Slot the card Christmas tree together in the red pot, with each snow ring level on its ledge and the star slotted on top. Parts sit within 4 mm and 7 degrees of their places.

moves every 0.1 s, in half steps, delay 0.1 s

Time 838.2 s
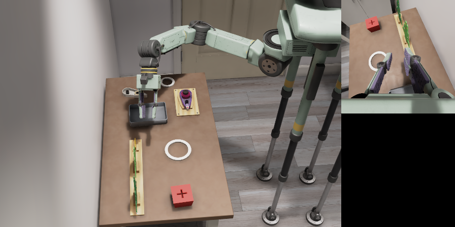C545 R470788524498571430401508510030e523774633

R452508419482478512500
R459506428485482510500
R469506447491486507500
R478506465493492505500
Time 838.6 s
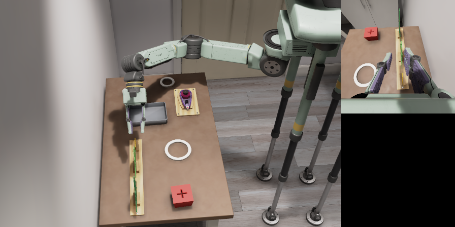C545 R461789508505564424400502494030e517779617

R490504483496498503500
hold
hold
R500500502500500500500
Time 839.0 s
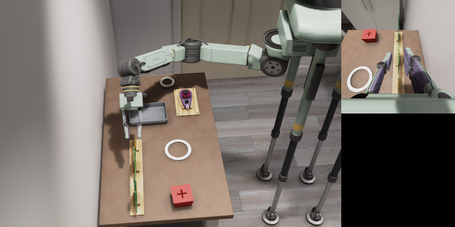C545 R460790506505563422400500493030e516780615

hold
R498504498
R498522482
R501544464500500500488
R502552456
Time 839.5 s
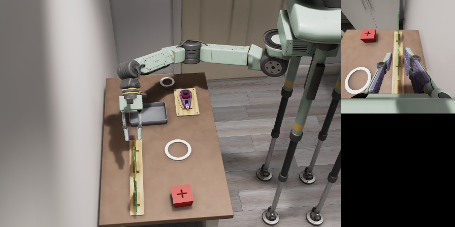C545 R459795502506563422400500493028e516782613

R503544460500500500486
R504532470
R501520480
R499510490
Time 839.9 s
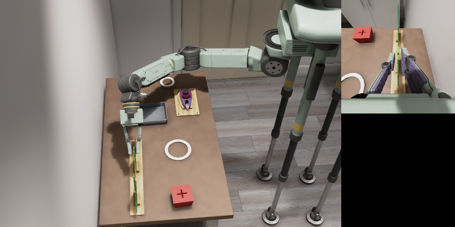C545 R460802495506563422400500493015e515785608

R501502496
hold
R500498500500500500486
hold
R500500500
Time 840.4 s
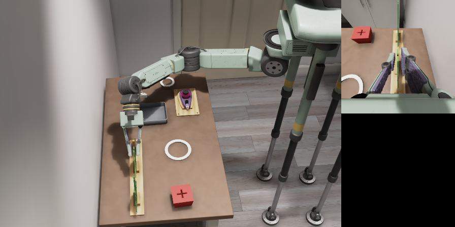C545 R460802495506563422400500493009e515785608

hold
hold
hold
hold
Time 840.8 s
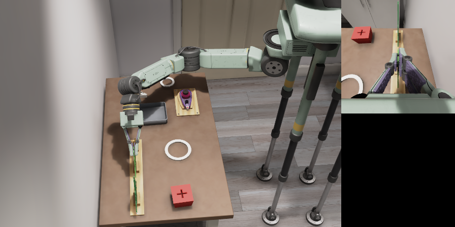C545 R460802495506563422400500493003e515785608

hold
hold
hold
R502476498
R509454495
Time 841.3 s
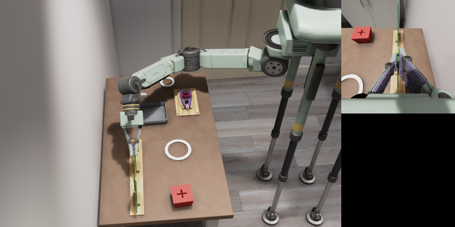C545 R460802495506563423400500493002e515784608

R533440478
R558442459500498500500
R572454445500496500500
R575468435500494500500
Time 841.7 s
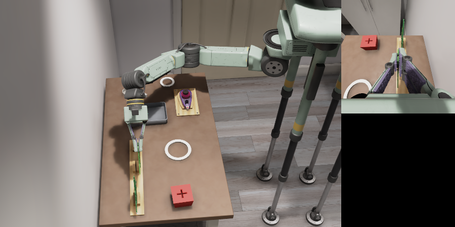C545 R468790489506563423400500492002e514777606

R576482431
R578490430500496500500
R578498432500496500500
R582508432500496500500
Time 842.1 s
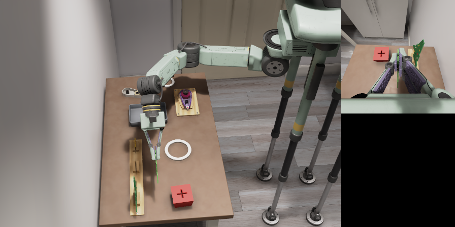C545 R485786474509563423401500489002e513774599

R574516441498496500500
R563518454498496500500
R546520470
R531518480
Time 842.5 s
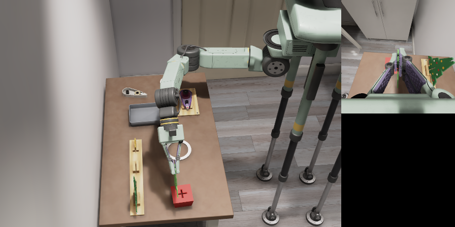C545 R500790462511563423401500486002e513774594

R515510490
hold
R500500502
hold
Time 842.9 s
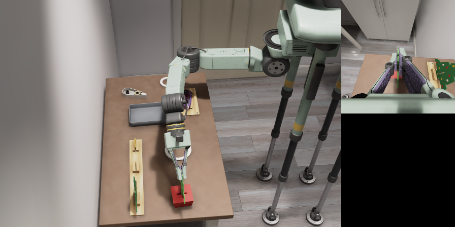C545 R503791460511563423401500486002e513774593

hold
hold
R500510500
R500522498
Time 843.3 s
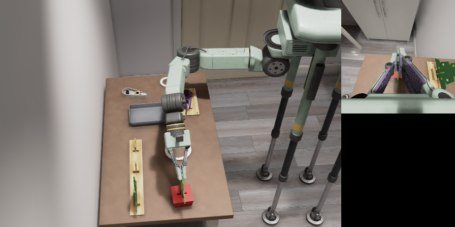C545 R503792460511563423401500486002e513774593

R500526498
R500524500
R500522502
R500518500
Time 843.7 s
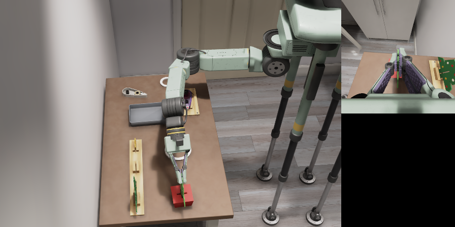C545 R503797460511563423401500486002e513777594

R500510500
R500504500
hold
hold
R500504500502498500516
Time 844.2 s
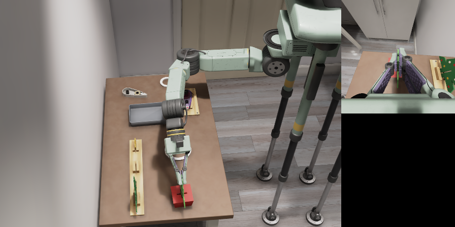C545 R503798460511563423401500486002e513778594

hold
R500500500500500500500
R500498500
hold
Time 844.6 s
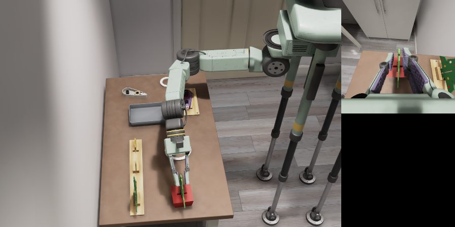C545 R503799460511563423401499485022e513778594

hold
hold
hold
R497474520
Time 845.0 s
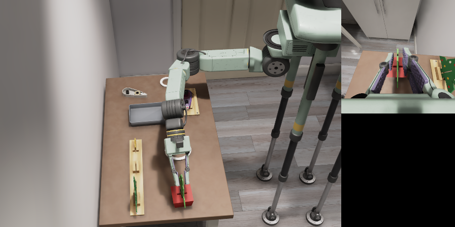C545 R503799460511563423401499485022e513778594

R493448539500500500508
R477432549500502500500
R456434545500504500500
R426454528498504498500
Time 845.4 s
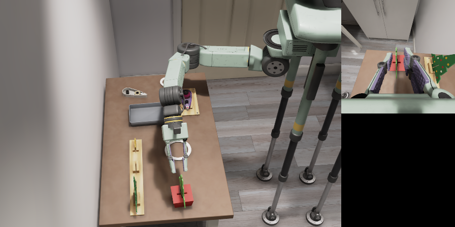C545 R498786469509563423401499487030e513772600

R406476512498504498500
R393496498498506500500
R396506490498506500500
R407510488
